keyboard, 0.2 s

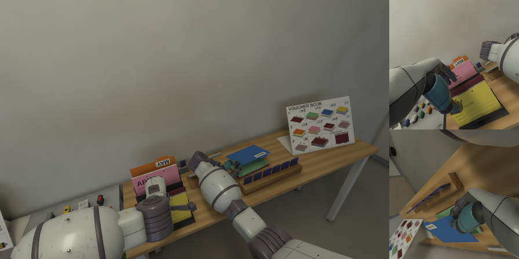R 160 732 729, 79 7 61, 15 94 -31, 0, tips 22 50 152, 34 67 153, 9 66 154. L -187 589 435, -13 94 31, 33 33 -88, 64, tips 21 -15 154, 34 -100 154, 9 -101 154. Base. Camera 822, -6 55 83, 99 10 0

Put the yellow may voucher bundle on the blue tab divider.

R> a4 f3 w4 j1 L> a2 f17 w1 x9 thumb 0 -2 -1 index 0 4 0 middle 0 3 0
